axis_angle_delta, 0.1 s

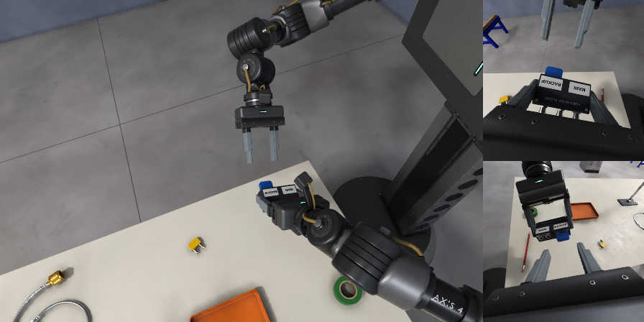R 572 70 181, 10 80 -60, 95 10 29, 52. L 551 161 138, 26 -75 -61, -95 -10 -28, 90. Camera 657 482 787, -5 -56 -83, -98 17 -6

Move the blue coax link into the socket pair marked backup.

right position: -0.2 -2.6 1.3; rotation: -0.06 0.67 0.74 0.2
left position: 0.0 0.0 0.0; gripper: 8.0
